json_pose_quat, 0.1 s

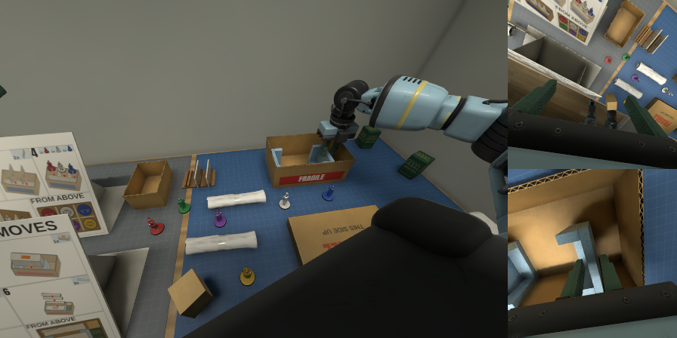R 492 -489 100, 0 0 -100, -32 -95 0, 26. L 518 223 426, 0 0 -100, 0 -100 0, 110. Base. Head -26 46. Camera 181 -35 505, 63 -30 -72, -44 -90 0
{"right": {"position": [0.492, -0.489, 0.100], "rotation": [0.002, 0.987, -0.163, 0.001], "gripper": 0.026}, "left": {"position": [0.518, 0.223, 0.426], "rotation": [0.000, 1.000, 0.000, 0.001], "gripper": 0.110}, "base": [0.000, 0.000, 0.000], "head": [-0.451, 0.800]}

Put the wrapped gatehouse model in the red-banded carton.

{"right": {"position": [0.492, -0.489, 0.128]}, "left": {"position": [0.517, 0.223, 0.427]}}
